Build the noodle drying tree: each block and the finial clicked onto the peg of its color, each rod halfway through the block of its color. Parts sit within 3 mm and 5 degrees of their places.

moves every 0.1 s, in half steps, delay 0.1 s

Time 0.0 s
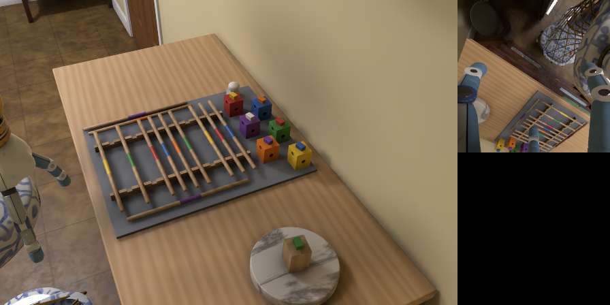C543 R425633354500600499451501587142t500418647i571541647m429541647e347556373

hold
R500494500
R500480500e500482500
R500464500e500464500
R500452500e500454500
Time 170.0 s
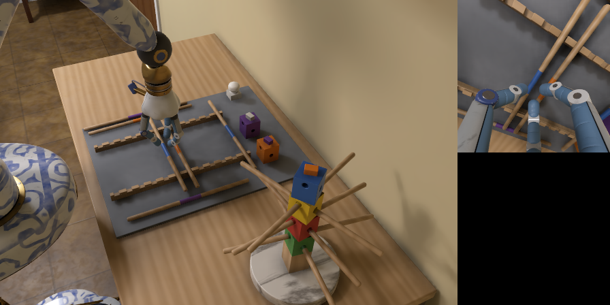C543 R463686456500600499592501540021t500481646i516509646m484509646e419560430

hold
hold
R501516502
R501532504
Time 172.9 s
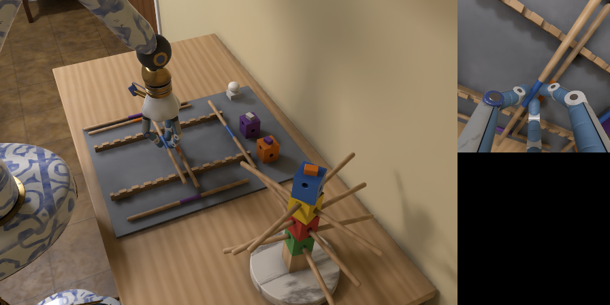C543 R463686456501600500591499540015t500486648i514509648m486509648e420560430

R519428449500496500500
R525420430499492502500
R528418419499482502500
R532420414500472500500
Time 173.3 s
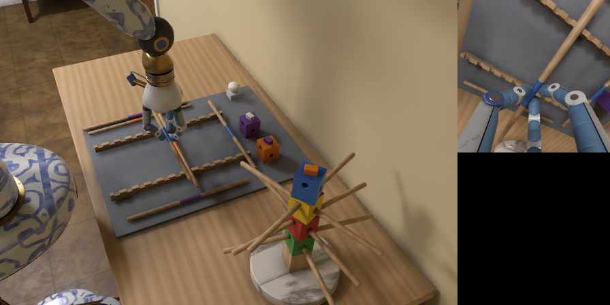C543 R467670444500600501590499545015t500486648i514509647m486509648e415552419

R535424410498466499500
R536426406498462501500
R539428405498460501500
R541430404498458499500
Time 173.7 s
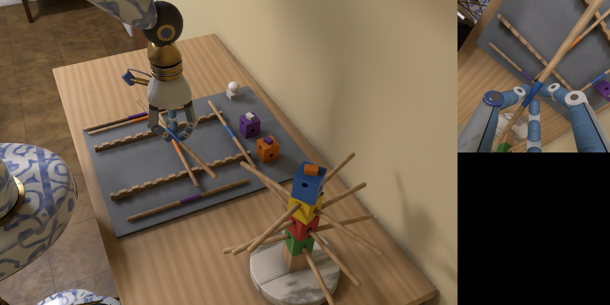C543 R474654425500600500576500565015t500486648i514509647m486509648e411546405

R545434405498460499500
R548440408498464501500
R549452419498472501500
R549464433500478500500
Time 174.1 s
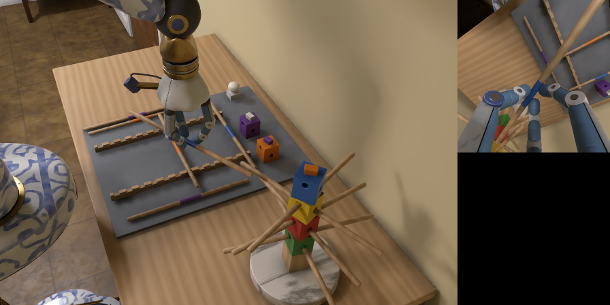C543 R484641406500600500555500583015t500486648i513509647m486509648e410544398

R543480454500488500500
R533492474498494499500
R518500489
hold
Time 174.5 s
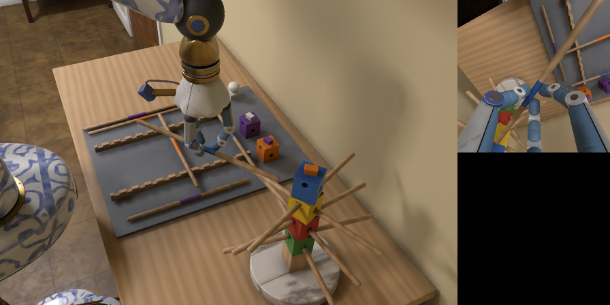C543 R492637397499600499548501588015t500486648i513509647m486509648e415546396

R500500500
hold
hold
hold
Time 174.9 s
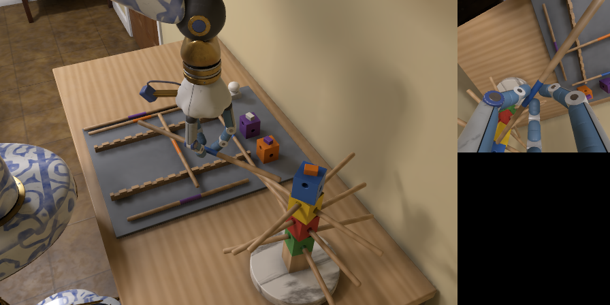C543 R492637397500600499548501588015t500486648i513509647m486509648e415546396

R509494497499500498500
R521492492
R524492490499500496500
R521494492499498496500
R514496494
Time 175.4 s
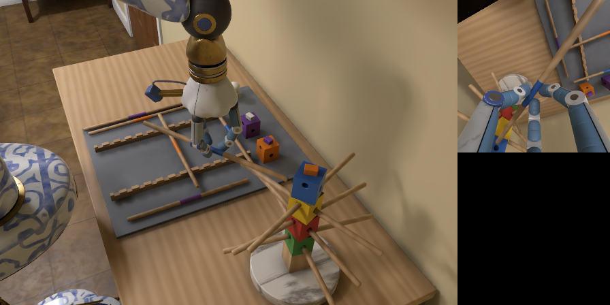C543 R495636396502600498548501588015t500486648i513509647m486509648e417547396

R512500495
R511504497
R509504497
R507502496
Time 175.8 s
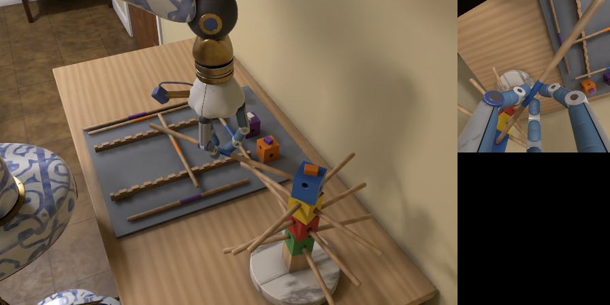C543 R498636395503600498547500588015t500486648i513509647m486509648e419548396

R507500496
hold
hold
hold
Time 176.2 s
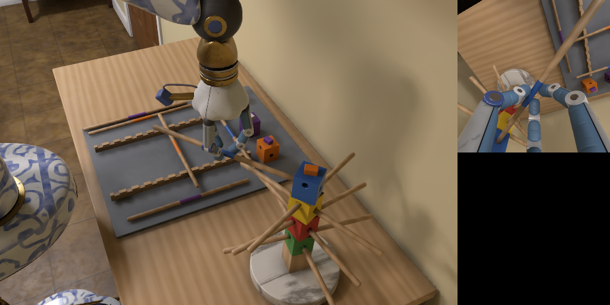C543 R500636394503600498547500588015t500486648i513509647m486509648e420548396

R506498495
R512498493
R522498490
R527496485501500502500
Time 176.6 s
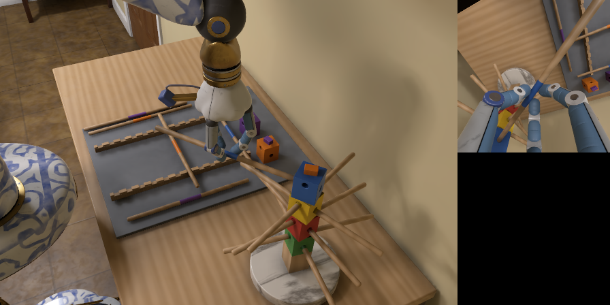C543 R501636393503600498547500588015t500486648i513509647m486509648e421549396

R535498479
R543500475
R549500475
R550500473
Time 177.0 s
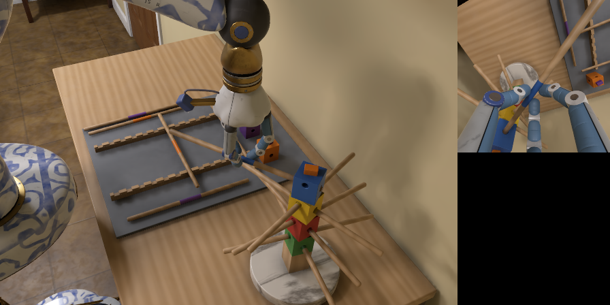C543 R508636389501600499547501588015t500486648i513509647m486509648e428553396

R545502476
R535502479
R520500489
hold
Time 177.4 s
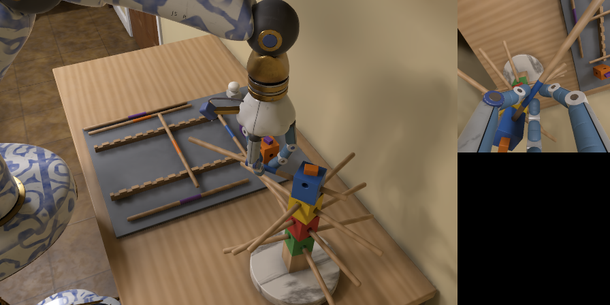C543 R518636384501600499547501588015t500486648i513509647m486509648e437559394

hold
R500498500
hold
Rt500501500i500499500m500499500
Rt500499500i501500500m499500500
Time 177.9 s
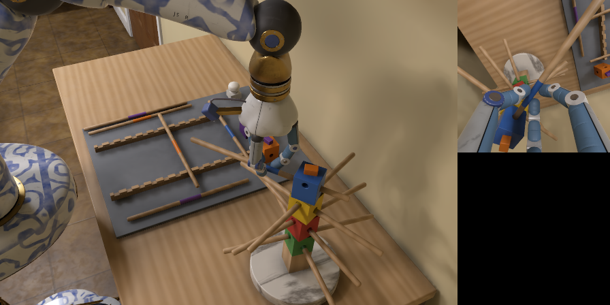C543 R518636384501600499547500588015t500486648i513509647m486509648e437559394

Rt500498500i501501500m499501500
R497500503t500498500i502501500m498501500e497500510
R480502511t500497500i503502500m497502500
R458502523t500495499i504502500m497501499
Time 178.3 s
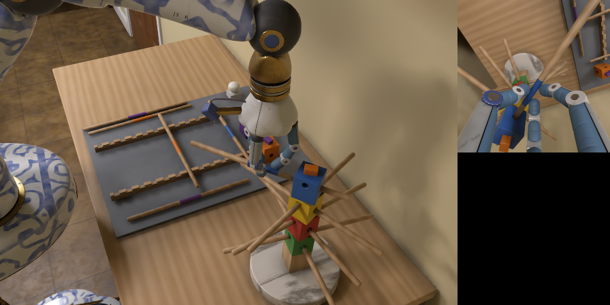C543 R518636384501600499547500588018t500484648i514510647m485510648e437559394

R434502532499502502500t500497499i502500500m498500499
R423504540m500499499
R435504535501500502500t500500499
R456502522i499499500
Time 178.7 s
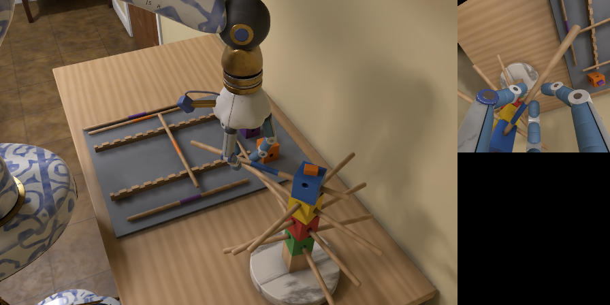C543 R508637389501600499548501588024t500480647i517511647m483510647e427552397

R478502510
hold
hold
hold
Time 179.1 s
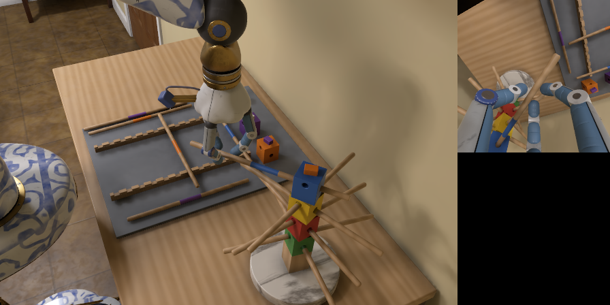C543 R500637394501600499548500588023t500480646i517510647m483510647e422550397

Rt500503501i497498500m503498500
hold
Rt500503501m503498500
Rt500504500
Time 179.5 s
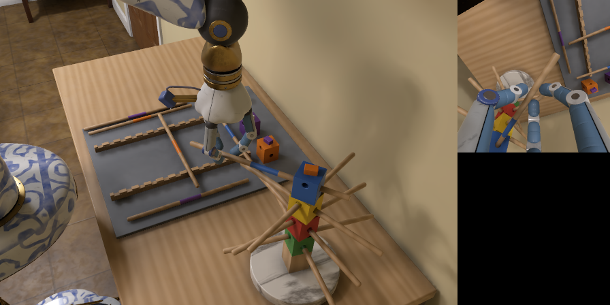C543 R500637393500600499548500588019t500482647i515509647m485509647e422550397

Rt500505499
Rt500506499
Rt500506498i499499499m501498499
Rt500507498i499498499m502497499
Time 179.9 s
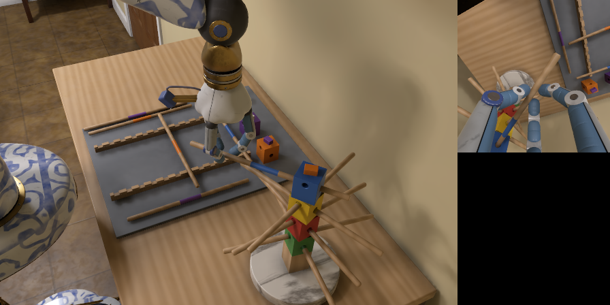C543 R500637393500600499548500588015t500486648i514509647m486509647e422550397

Rt500508496i500496498m502496498
Rt500508496i500495498m503494498
Rt500509496m503493498
Rt500509496i498494499m503493498
